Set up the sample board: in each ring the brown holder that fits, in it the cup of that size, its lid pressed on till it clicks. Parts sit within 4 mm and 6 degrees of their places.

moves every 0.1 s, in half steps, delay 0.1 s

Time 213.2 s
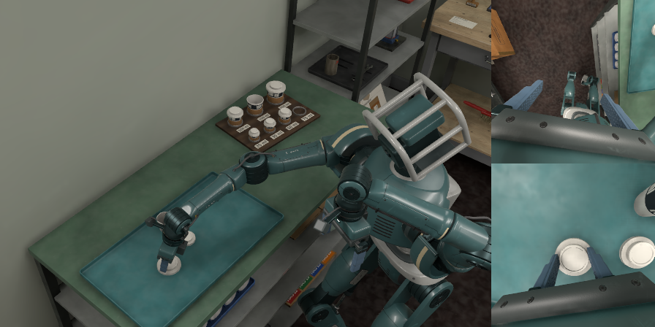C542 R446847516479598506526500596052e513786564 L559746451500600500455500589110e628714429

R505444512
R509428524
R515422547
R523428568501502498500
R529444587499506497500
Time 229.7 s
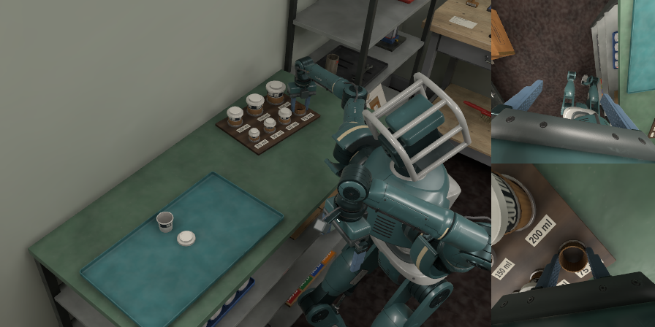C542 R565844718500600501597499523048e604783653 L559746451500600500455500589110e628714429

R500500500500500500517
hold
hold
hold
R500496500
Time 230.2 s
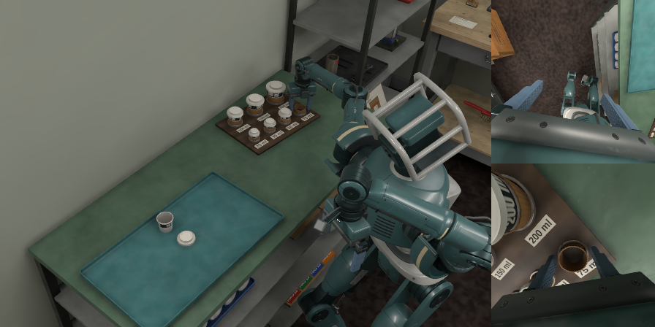C542 R565844718501600501597499523065e604783653 L559746451500600500455500589110e628714429

R500476500
R498454496
R492430486
R481418473
R462428449
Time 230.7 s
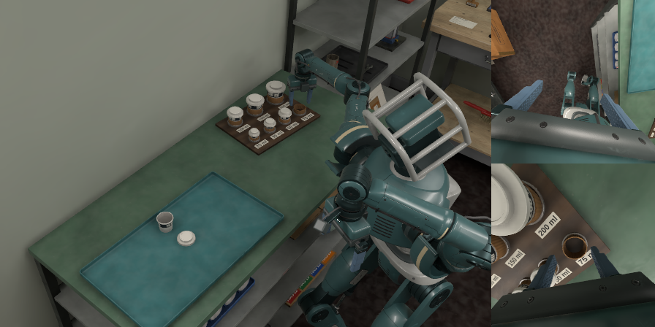C542 R563830715500600502597499523065e607776653 L559746451500600500455500589110e628714429

R446450428e518484496
R437472416
R433488411
R436498411
R434500410e486504504
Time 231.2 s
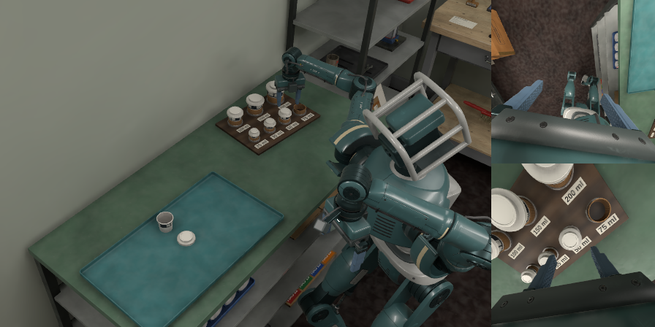C542 R546822693500600502597499523065e610773652 L559746451500600500455500589110e628714429

R432502409e475508507
R432502409e471504507
R432500409e461500508
R434500410e454502508
R432500409e452502507
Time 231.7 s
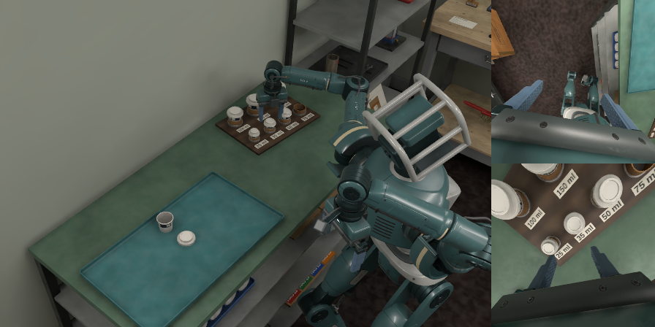C542 R528823669500600502597499523065e601774654 L559746451500600500455500590110e628714429

R434502410e441502506
R434500410
R434500410
R432500409
R434500410
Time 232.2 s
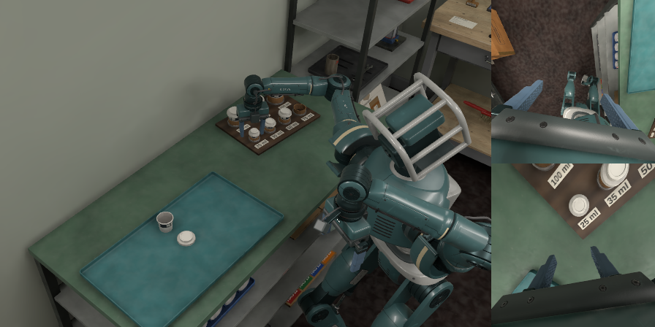C542 R509823644500600501597500523065e584773655 L559746451500600500455500589110e628714429

R434500410e419506489
R433500411e413512483
R433500411
R434500410
R434500410
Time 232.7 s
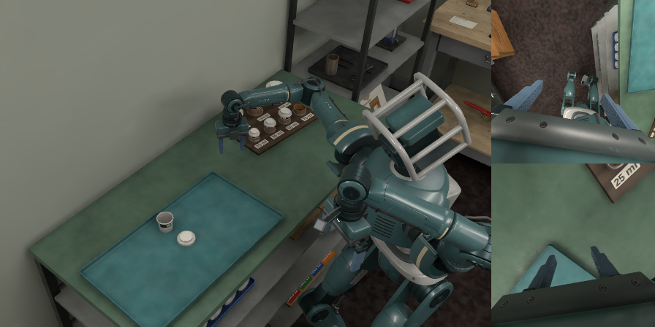C542 R491823620500600501597500523065e560775649 L559746451500600500455500589110e628714429

R434500410
R434500410
R432500409
R434500410
R435500412
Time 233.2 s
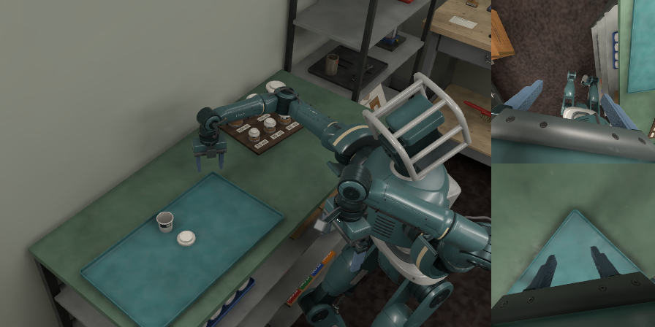C542 R474824598501600501597499523065e541776638 L559746451500600500455500589110e628714429

R433500411e429498423
R434500410
R434502410
R434506410
R433510411
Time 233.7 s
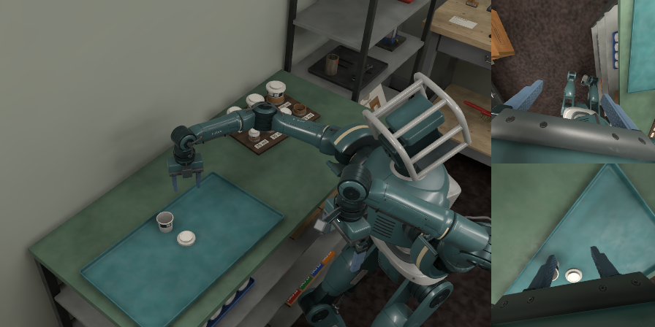C542 R456824574501600500597499523065e521776616 L559746451500600500455500589110e628714429

R437516416
R445526427
R458532444
R474532469
R488526489
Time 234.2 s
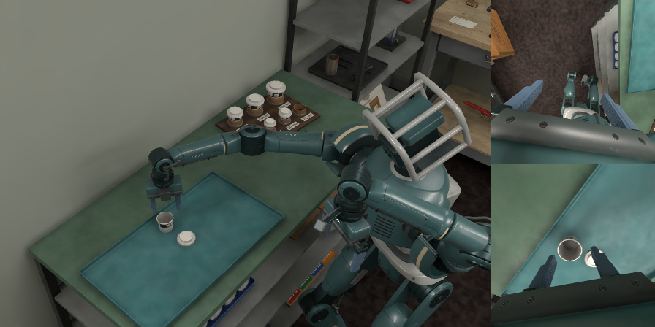C542 R442831555501600500597499523065e511777586 L559746451500600500455500589110e628714429

R497516498
hold
hold
R499502502
R497510501
R497522501
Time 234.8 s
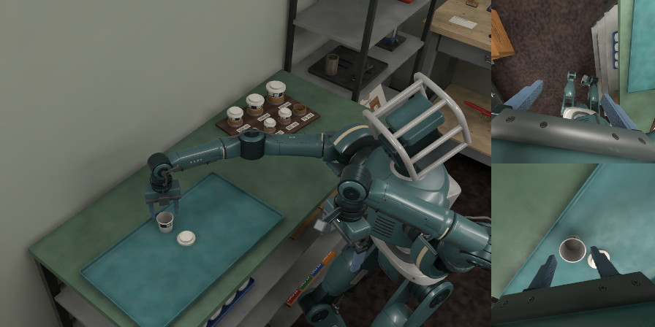C542 R441834554500600501597500523065e511779582 L559746451500600500455500589110e628714429

R499534502
R499540502
R500530500
R499516497
hold
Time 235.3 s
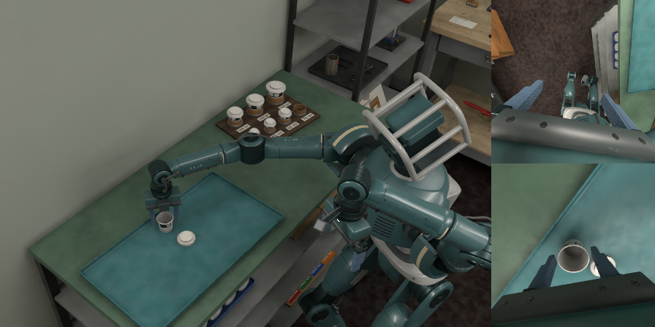C542 R441842555500600501597500523065e511782581 L559746451500600500455500589110e628714429

R500500500
hold
R500500500500502500485
R500500500
hold
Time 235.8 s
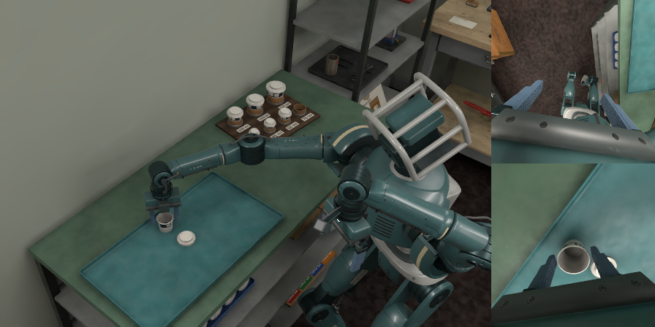C542 R441842555500600501597500523060e511782581 L559746451500600500455500589110e628714429

hold
hold
hold
hold
hold
R502486501
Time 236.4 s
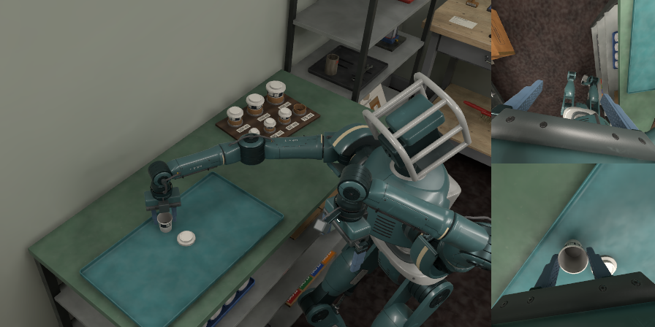C542 R441842555500600500597500523050e511782581 L559746451500600500455500589110e628714429

R502468504
R512446516
R523434532
R538434554
R554446572
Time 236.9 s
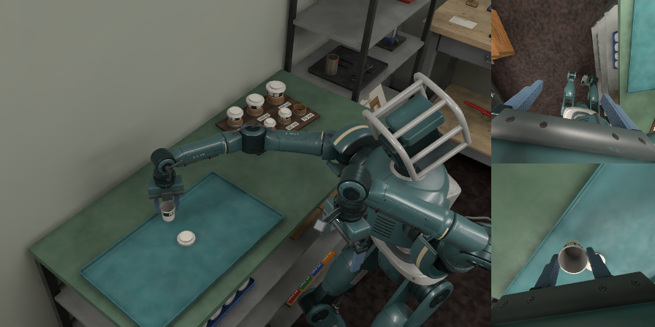C542 R445830559500600501597500523050e512778589 L559746451500600500455500589110e628714429

R563462584
R565476588
R566486590
R568494591
R568498591
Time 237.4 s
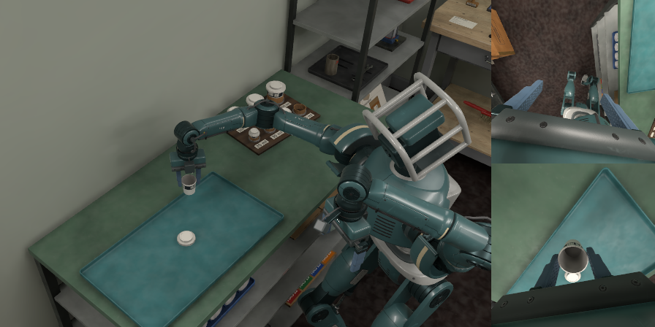C542 R463821584499600501597501523050e527776624 L559746451500600500455500589110e628714429

R566500590
R566502590
R568502591
R568500591
R568500591
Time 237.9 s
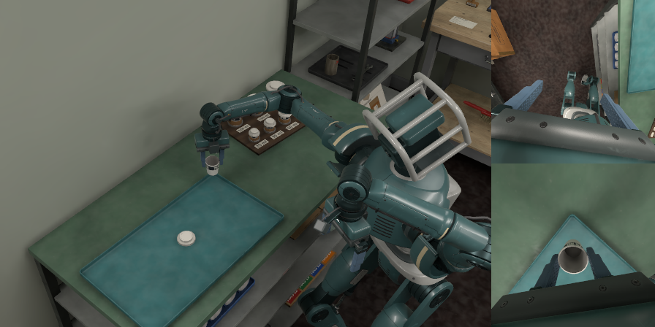C542 R482821609499600501597500523050e548775644 L559746451500600500455500589110e628714429

R567500589
R566500590e589498541
R566500590e585504532
R566500590e585504525
R566500590
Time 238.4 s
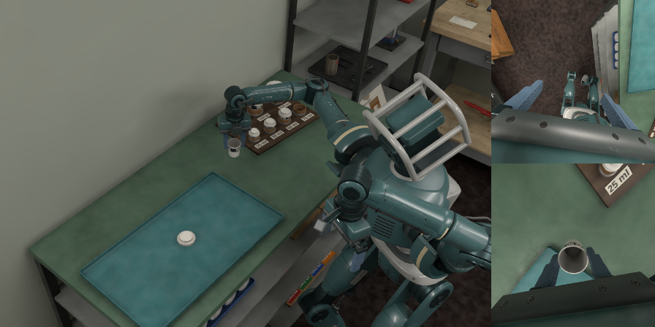C542 R500821633499600501597500523050e572775653 L559746451500600500455500589110e628714429

R566502590
R566500590
R568500591e576504504
R566500590
R566500590
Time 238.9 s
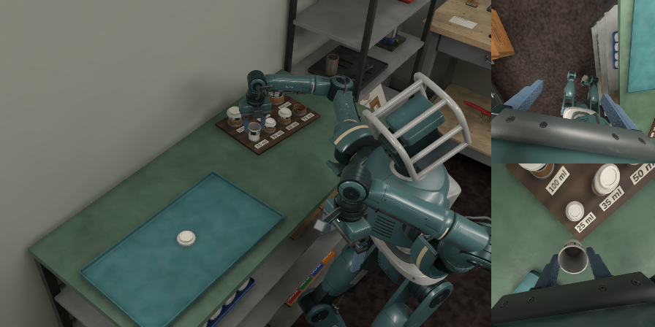C542 R519821657500600501597500523050e594775655 L559746451500600500455500589110e628714429

R566500590e556500495
R566500590e550506494
R568500591
R568500591
R566500590
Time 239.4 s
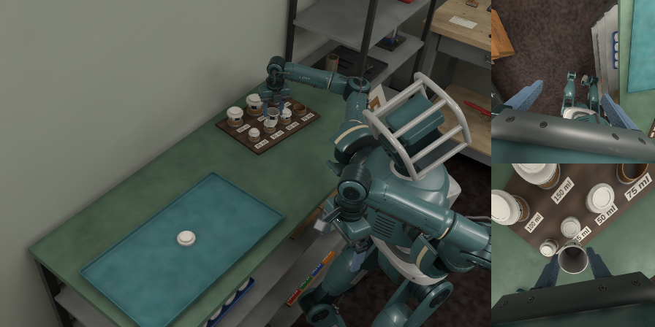C542 R536820679500600501597500523050e605775653 L559746451500600500455500589110e628714429

R566500590e522500494
R566500590e511502497
R566500590e503496499
R566504590e496496500
R564510587e484500505
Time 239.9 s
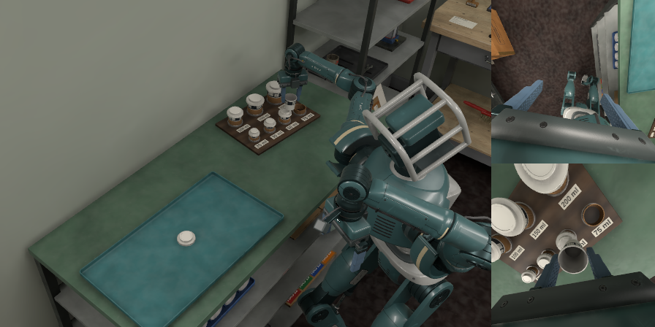C542 R556820706500600501597500523050e609774652 L559746451500600500455500589110e628714429

R552524571
R538538551
R520540530
R505530512
R501516503
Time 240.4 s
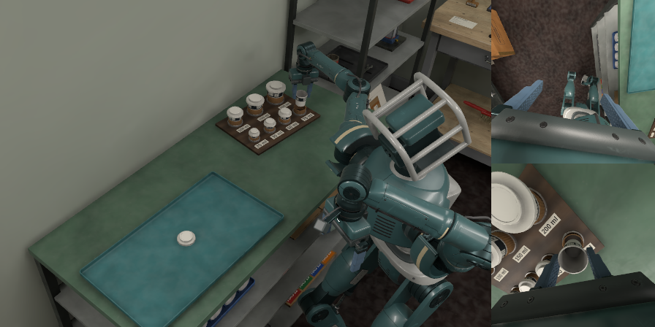C542 R565828718500600501597499523050e605776653 L559746451500600500455500589110e628714429

hold
R500500500500500500500
hold
R498502499
R498514499
R498528499
R500538500
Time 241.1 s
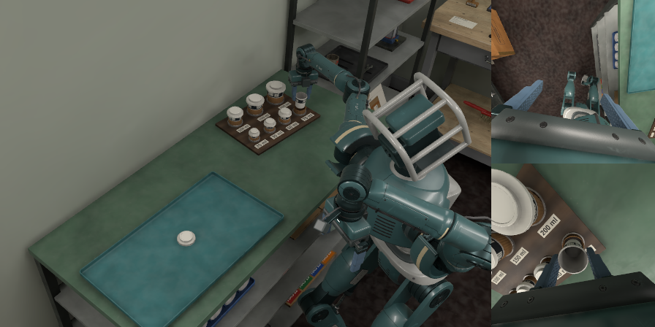C542 R565831718500600501597499523050e605778653 L559746451500600500455500589110e628714429

R500538500
R500528500
R500516500
hold
hold
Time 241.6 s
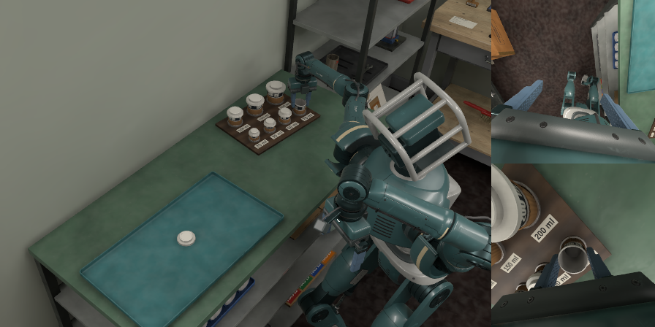C542 R565838718500600501597499523050e605781653 L559746451500600500455500589110e628714429

hold
R500500500500500500518
hold
hold
hold
hold
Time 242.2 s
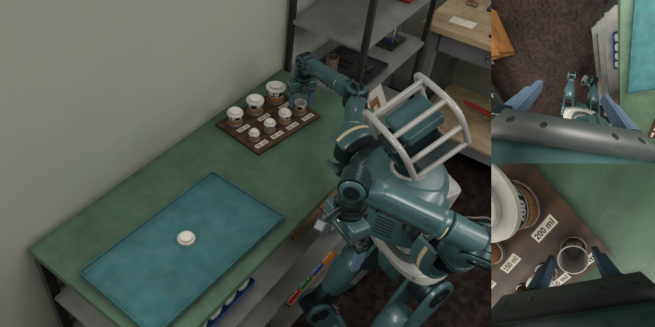C542 R565838718500600501597499523068e605781653 L559746451500600500455500589110e628714429

hold
R500488500
R500466500
R496444491e506480501
R484428475e514476499
R472432452500500500485
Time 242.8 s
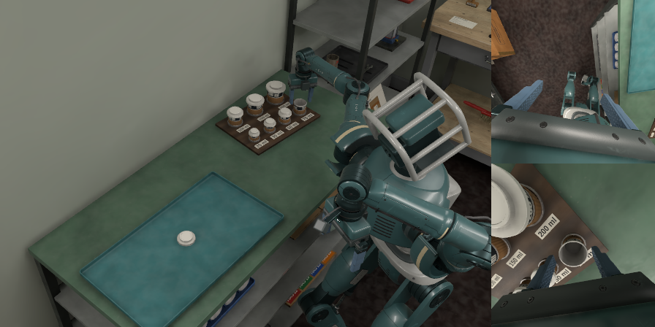C542 R564830716500600501597499523068e607777653 L559746451500600500455500589110e628714429

R458450428
R450472414
R446490409
R445498407e511508497
R444500404e503510499
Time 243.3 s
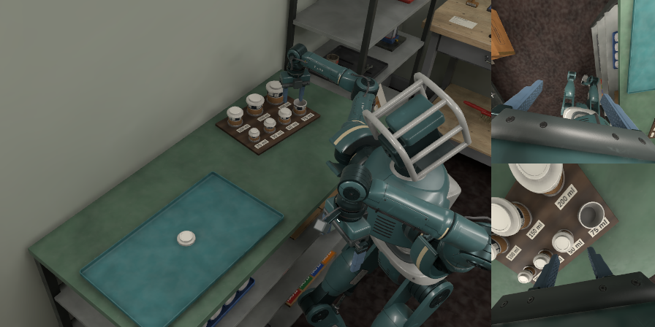C542 R553820698500600502597499523053e612774651 L559746451500600500455500589110e628714429

R444500404e495506502
R443502406e484506505
R445502407e475502507
R445500407e470502508
R445500407e463502509
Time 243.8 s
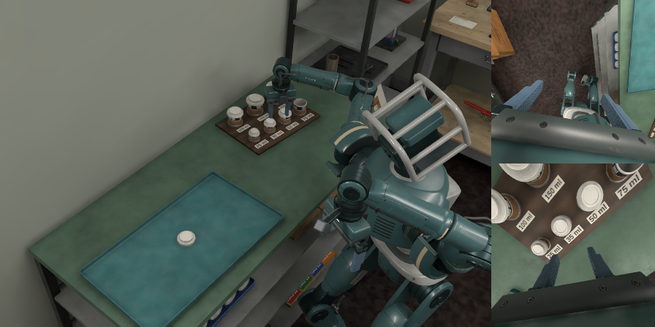C542 R536820671500600502597499523053e608775652 L559746451500600500455500589110e628714429

R445502407e458500509
R445502407e447500509
R445500407e440500508
R445498407e437500506
R445500407e427498502
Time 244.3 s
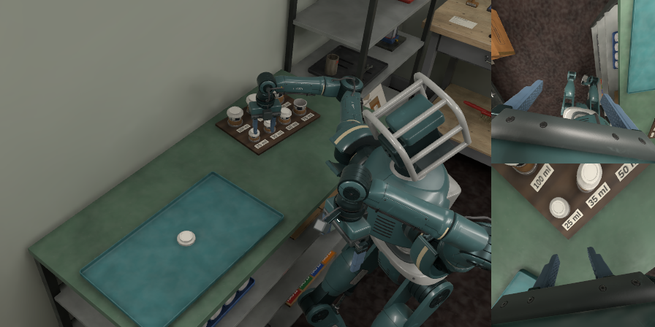C542 R521821646500600501597500523053e593775655 L559746451500600500455500589110e628714429

R445500407e420500498
R447500408e421500494
R447500408e415500488
R445500407e410500481
R445500407
